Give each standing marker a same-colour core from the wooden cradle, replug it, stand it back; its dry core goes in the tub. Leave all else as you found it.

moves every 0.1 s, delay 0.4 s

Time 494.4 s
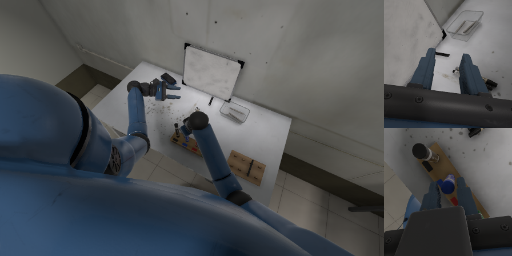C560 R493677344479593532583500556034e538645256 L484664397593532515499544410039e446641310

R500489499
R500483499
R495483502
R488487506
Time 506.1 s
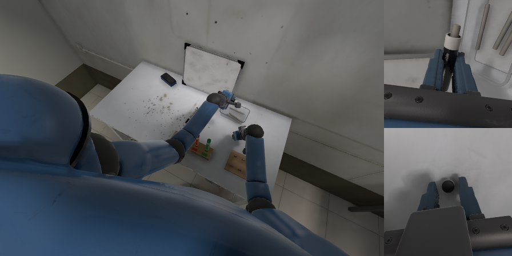C560 R566706351496593537599500512034e557648250 L561682400556562555461578452019e481641303

R505499448501514500500 L501506498511499515500
R505498447501514500500 L501506498511499515500
R504498447501514500500 L502505498511499516500
R504499448501514499500 L501504499511499516500
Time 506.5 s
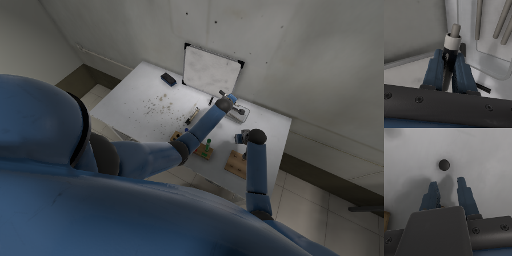C560 R567700339502592539600500497030e555651238 L561685399541563566445575464019e484640301

R505499448501514499500 L500503500512499515500
R505498450501514500500 L499501500512500515500
R503498459501511500500 L499499500510500515500
R502499469500508500500 L498498501509499513500
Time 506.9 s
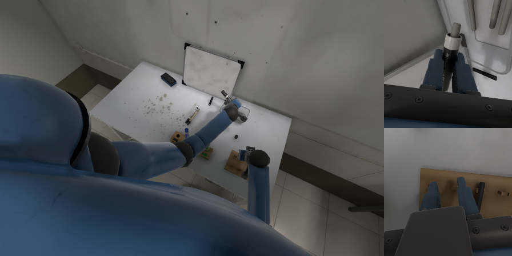C560 R569699316510591539597500476030e551652214 L562688398526558577429565475019e489639300

R502500483500505500500 L499498501507499509500
L499500501504499505500
hold
hold
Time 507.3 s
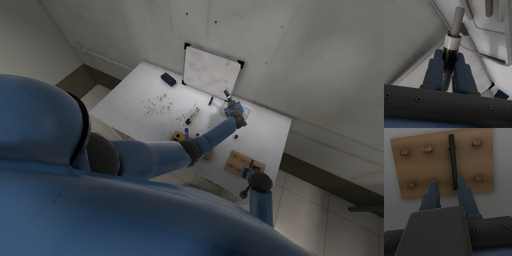C560 R570698294519591538590500456030e548646191 L562688399512547587414549485019e496635300

R499500500
hold
hold
hold
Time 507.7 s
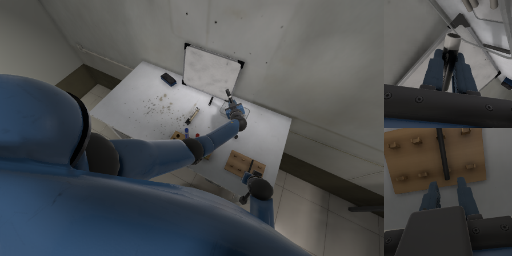C560 R571698291520591537588500453030e548646190 L562688399508543590411544487019e498634300

R500501500500500500494
R499503500500501500500
R499507500
R500511502
